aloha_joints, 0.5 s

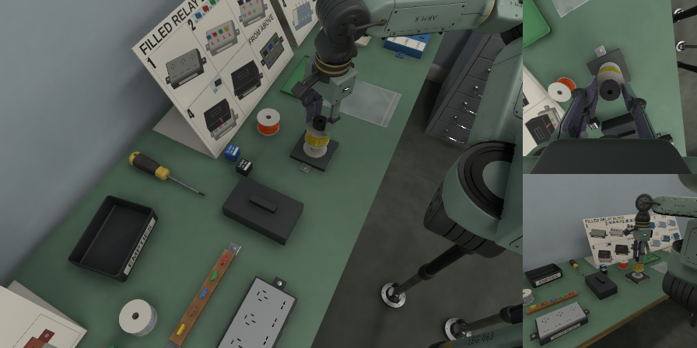R joints 93 111 -67 128 -59 94 -24, 531 -120 116, 0 0 -100, -91 42 1, 41. Torso joints 509. Base. Camera 403 374 694, 26 -46 -85, -88 -48 -1
[1.621, 1.939, -1.164, 2.240, -1.028, 1.639, -0.426, 0.34, 0.509, 0.000, 0.000, 0.000]

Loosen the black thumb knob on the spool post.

[1.620, 1.941, -1.161, 2.240, -1.029, 1.642, 0.604, 0.34, 0.508, 0.000, 0.000, 0.000]
